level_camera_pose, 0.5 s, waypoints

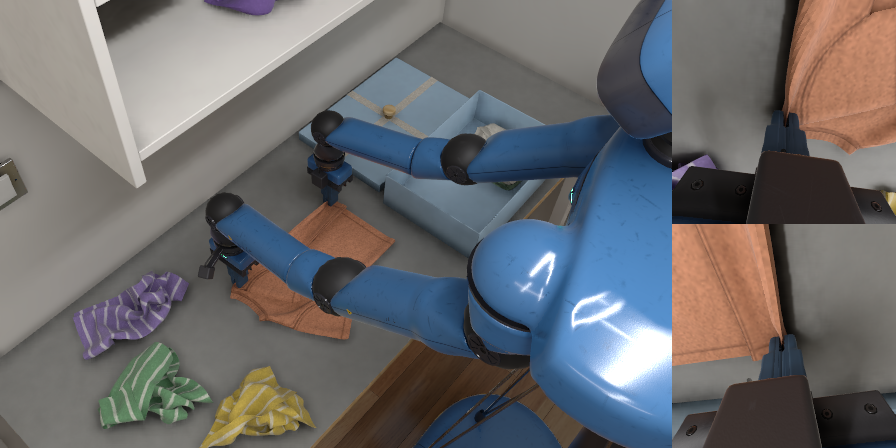R 6 1307 1090, 3 100 -2, -77 4 64, 3. L -189 1305 861, 3 100 -2, 76 -4 -65, 4. Base. Camera 1333, 1 79 61, 100 -1 0
R502827523503600498423504564003 L453826465503600498576496435004 B500500500

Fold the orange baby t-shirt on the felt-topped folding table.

R500827524503600498424504564030 L451826466503600498576496435029
